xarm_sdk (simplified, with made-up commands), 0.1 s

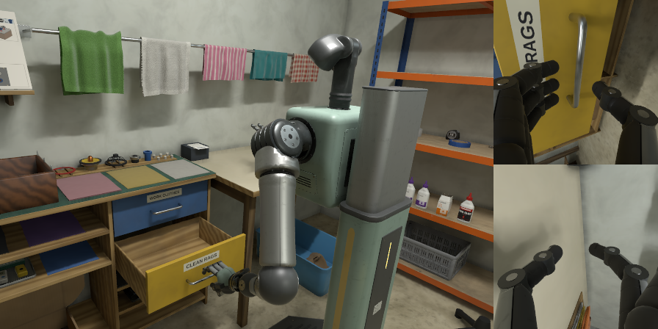R 699 -284 889, 93 -1 -36, 36 -1 93, 31, tips 0 -25 145, 23 102 129, 0 24 147, -23 103 129. L 366 222 490, 91 2 -41, -41 -1 -91, 40, tips 0 29 145, 23 -28 147, 0 -28 147, -23 -28 147. Base. Camera -523 860 1286, 72 -63 -29, -65 -76 6
right.set_servo_cartesian([698.6, -284.1, 889.0, 111.2, -0.4, 89.4])
right.set_gripper_position(211)
right.move_thumb(0.0, -25.3, 145.3)
right.move_index(23.0, 102.3, 128.8)
right.move_middle(0.0, 23.7, 147.0)
right.move_ring(-23.0, 102.7, 129.0)
left.set_servo_cartesian([366.4, 222.3, 490.5, -114.3, 0.3, -88.7])
left.set_gripper_position(267)
left.move_thumb(0.0, 29.5, 145.0)
left.move_index(23.0, -28.0, 146.6)
left.move_middle(0.0, -27.8, 146.6)
left.move_ring(-23.0, -28.3, 146.9)
base.move(0.0, 0.0, 0.0)

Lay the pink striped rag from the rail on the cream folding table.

right.set_servo_cartesian([698.5, -284.3, 891.9, 111.2, -0.4, 89.4])
right.set_gripper_position(210)
right.move_thumb(0.0, -25.6, 145.3)
right.move_index(23.0, 102.4, 128.7)
right.move_middle(0.0, 24.0, 146.9)
right.move_ring(-23.0, 102.9, 128.8)
left.set_servo_cartesian([365.9, 222.2, 493.8, -114.3, 0.3, -88.7])
left.set_gripper_position(268)
left.move_thumb(0.0, 29.6, 144.9)
left.move_index(23.0, -28.1, 146.6)
left.move_middle(0.0, -28.3, 146.5)
left.move_ring(-23.0, -28.4, 146.9)
